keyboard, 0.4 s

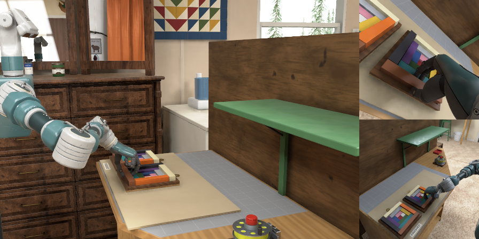R -209 469 1366, 4 100 1, 94 -4 33, 22, tips 15 27 124, 24 64 125, 6 64 125, -10 41 59, -21 41 53. Base. Camera 517, 0 19 98, 100 1 0

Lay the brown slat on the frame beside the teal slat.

> r1 z6 thumb 0 -6 0 index 0 5 0 middle 0 5 0 ring 0 0 1
